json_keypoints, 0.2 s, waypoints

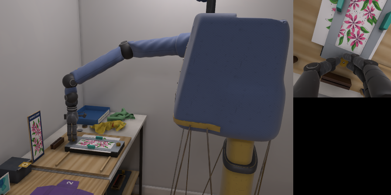R 838 -104 78, -1 1 -100, -41 91 1, 10, tips 0 -16 175, 15 11 175, -15 23 178. Base. Camera -33 1207 778, 28 -92 -27, -95 -30 2
{"arm": {"points": [839.2, -104.6, 198.0, 844.6, -117.6, 77.9, 832.4, -90.1, 78.1], "thumb": [0.0, -15.7, 175.2], "index": [15.2, 10.6, 175.2], "middle": [-15.2, 23.2, 178.1]}, "base": [0.0, 0.0, 0.000]}

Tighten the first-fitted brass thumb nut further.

{"arm": {"points": [841.8, -103.3, 199.3, 848.1, -117.2, 79.3, 835.0, -88.3, 79.4], "thumb": [0.0, -17.8, 175.3], "index": [15.2, 11.9, 175.3], "middle": [-15.2, 24.3, 178.2]}, "base": [0.0, -0.1, 0.000]}
